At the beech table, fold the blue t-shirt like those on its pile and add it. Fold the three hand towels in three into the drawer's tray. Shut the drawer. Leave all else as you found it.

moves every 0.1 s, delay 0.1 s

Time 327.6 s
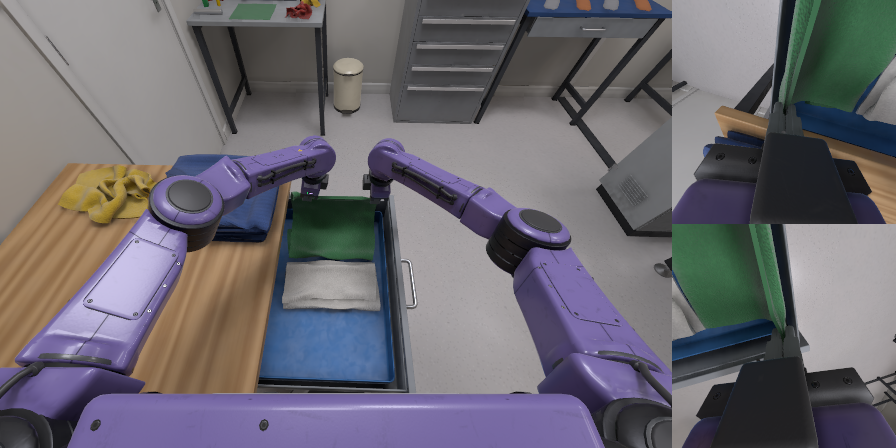C556 R532668382500598521502479598006e577597302 L479666383480596521493520402005e446584307 E500556

R501507500 L499504499
R501508498 L499506498
R501510496 L499507496499500500500
R501511493499501500500 L499509492
R501512490498501500500e502508497 L499511489498500500500
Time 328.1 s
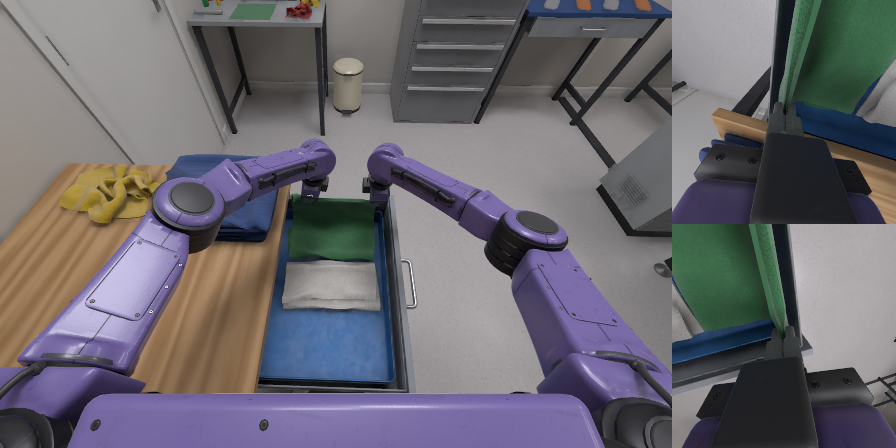C556 R532672381500598521503479598006e577598302 L479668383480596521494520402005e446584307 E500556

R501512488 L498513485e489503501
R500512486498500500500 L498514483498500500500
R500513485498500500500 L498514482498500501500
R500513485 L498514482498500501500
R500513485498500500500 L498515482498500501500
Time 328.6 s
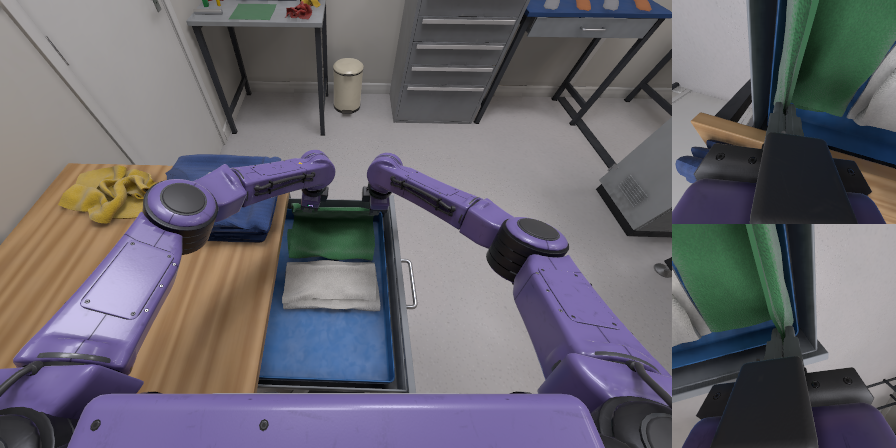C556 R532677376500598518503482598006e578601300 L479674377480596519494518402005e443585307 E500556

R501513485498500500500 L498516482498500500500
R501514485 L498517482498500500500
R501514485498500500500 L498517482497500500500
R500513485498501500500 L498516482
R500512486498501500500 L498515483
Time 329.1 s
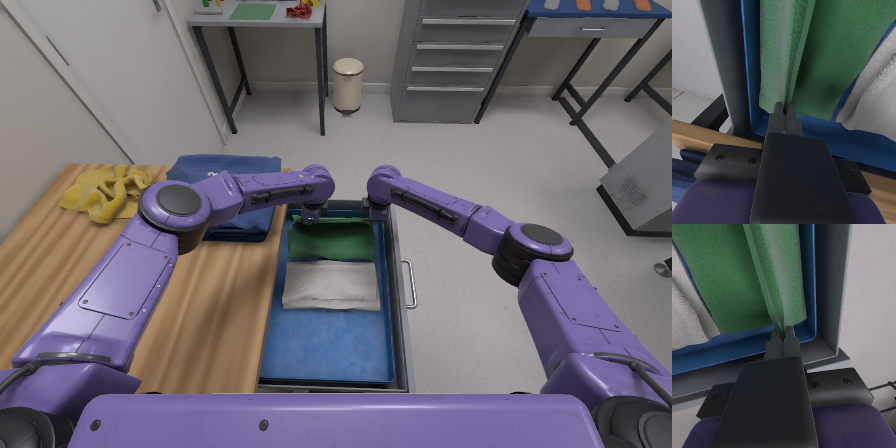C556 R532682370500599516502484599006e581603299 L479680370480597516494515401005e440586307 E500556

R501512487498501500500e503507496 L499514484498499500500
R501511487498500500500e503508496 L498514485
R500510488498500500500 L498513486498500501500
R500510489498500500500 L498513486498500501500e497506499
R500509490 L499511487e496507499
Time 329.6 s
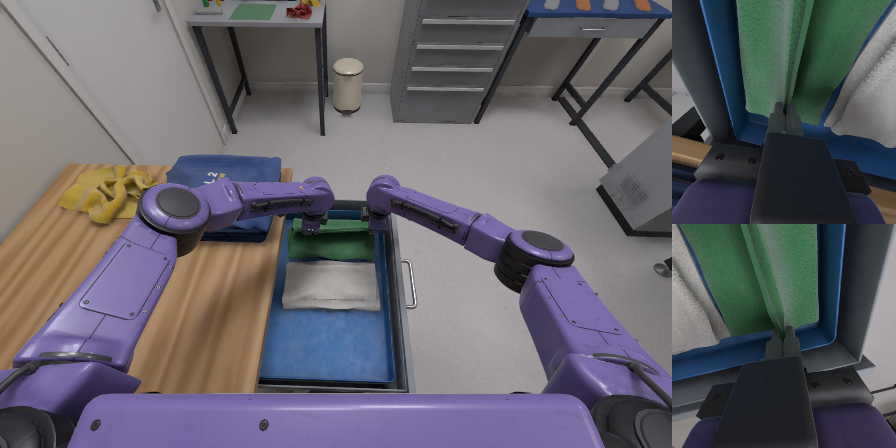C556 R531687366500599513503487599006e582605297 L479685365480597514495514401005e439587307 E500556

R501508491498500500500 L499510488498500500500
R501507492 L499508490498500500500
R501505493 L498507491
R501505494 L498506493
R501503495 L498505494
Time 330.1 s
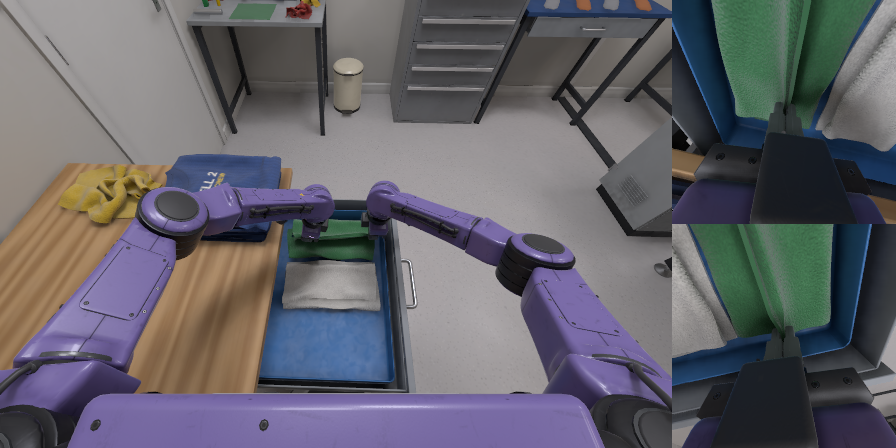C556 R531690362500599511503489599006e583607296 L479689360480597512495512401005e438589306 E500556

R501502497499501500500
hold
hold
hold
R501500498 L498501497499500501510
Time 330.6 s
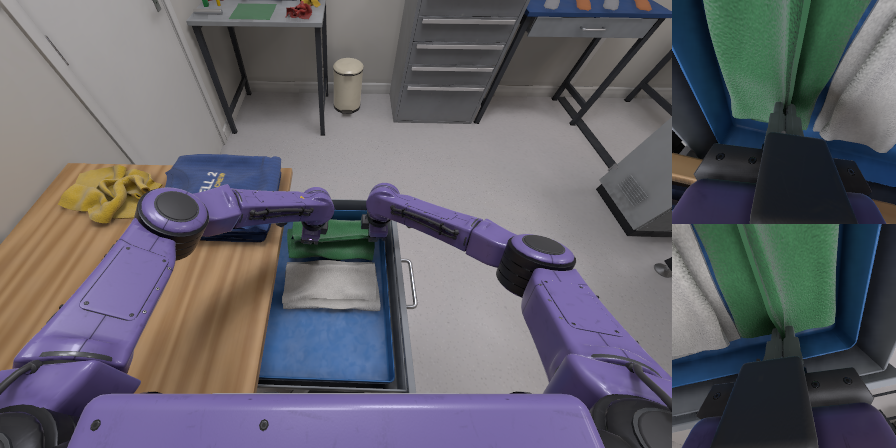C556 R531691361500599511503489599006e584607296 L479690359480597512495511401005e437589306 E500556

R501500496500500499507 L498500495499500501508
R500499494 L499500493
R499499492500500500512 L500499492499500500511
R499499491 L500499491
R499499490500500500514 L500499490500500500516
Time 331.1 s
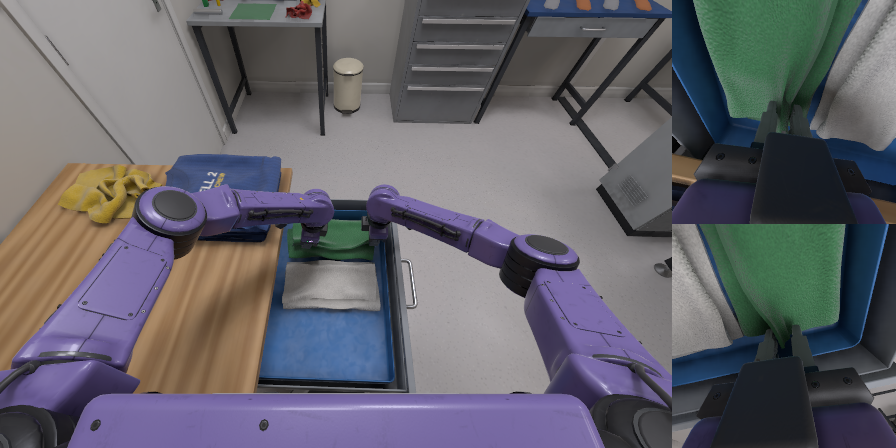C556 R532691359500599511503489599024e585607296 L478690357479597511495510401024e437589306 E500556

R500499490 L500499490
R500498491500499500514 L500499490500500500514
R500498492 L500498492
R499498493500500500508 L500498493500500500508
R500498495 L500497496
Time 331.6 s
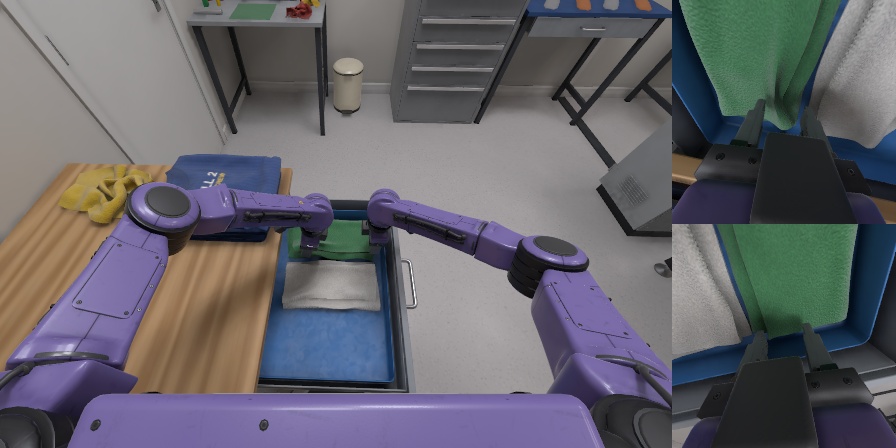C556 R531690356500599511503489599052e588606295 L478690353479597511495510401052e435587307 E500556

R500497497 L500497498
R500494499 L500494499
R500490499e503499499 L500491499
R500483499 L500483499
R500475498 L500476499e489486500
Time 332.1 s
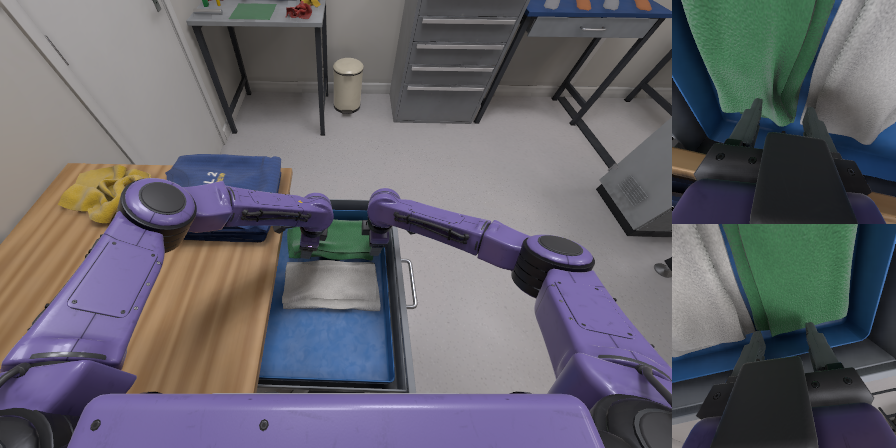C556 R531688354500599511503489599060e589605295 L478688352479597512495511401060e434585307 E500556

R500468498 L500468499
R500462497 L500464498
R499459497e511483502 L500460499
R500458495e512483501 L500459498
R500457494e512483500 L500457497
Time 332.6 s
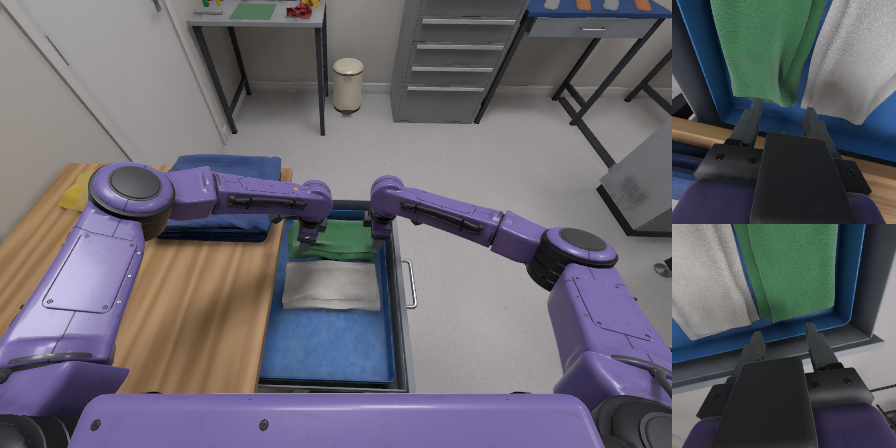C556 R531676353500599511503489599060e593600295 L478676352479597512495511401060e430577307 E500556

R500455492e512481500 L500455495
R500453490e512479500 L500453493
R500451488499500500500e512477500 L500452492
R500452487e511477500 L499452491
R500454487e511478499 L500454492
